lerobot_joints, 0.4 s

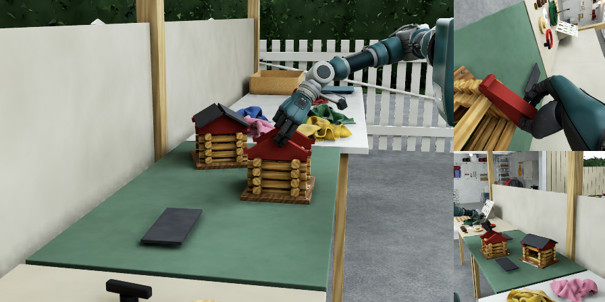R joints 96 85 -113 115 109 -32 -87, 486 -273 176, 57 -6 -82, 3 100 -5, 21, tips 14 27 124, 25 63 126, 6 63 125, -10 43 56, -22 41 51. Torso joints 744. Base. Camera 299 1320 524, 20 -95 -23, -98 -21 -1
{"j1.pos": 95.7, "j2.pos": 85.0, "j3.pos": -112.8, "j4.pos": 115.1, "j5.pos": 108.6, "j6.pos": -31.7, "j7.pos": -86.6, "grip.pos": 22, "thumb_x.pos": 14.5, "thumb_y.pos": 26.8, "thumb_z.pos": 124.4, "index_x.pos": 24.8, "index_y.pos": 63.1, "index_z.pos": 126.0, "middle_x.pos": 6.5, "middle_y.pos": 63.3, "middle_z.pos": 125.0, "ring_x.pos": -10.1, "ring_y.pos": 43.3, "ring_z.pos": 55.7, "little_x.pos": -21.9, "little_y.pos": 41.0, "little_z.pos": 51.0, "t1.pos": 743.8, "forward.pos": 0.0, "left.pos": 0.0, "turn_left.pos": 0.0}

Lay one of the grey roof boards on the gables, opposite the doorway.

{"j1.pos": 96.3, "j2.pos": 86.3, "j3.pos": -112.2, "j4.pos": 116.7, "j5.pos": 107.5, "j6.pos": -32.9, "j7.pos": -85.2, "grip.pos": 55, "thumb_x.pos": 15.4, "thumb_y.pos": 10.3, "thumb_z.pos": 124.5, "index_x.pos": 23.8, "index_y.pos": 81.9, "index_z.pos": 125.0, "middle_x.pos": 6.5, "middle_y.pos": 82.2, "middle_z.pos": 125.0, "ring_x.pos": -10.1, "ring_y.pos": 40.7, "ring_z.pos": 63.2, "little_x.pos": -22.0, "little_y.pos": 40.0, "little_z.pos": 54.0, "t1.pos": 743.9, "forward.pos": 0.1, "left.pos": -0.1, "turn_left.pos": 0.0}
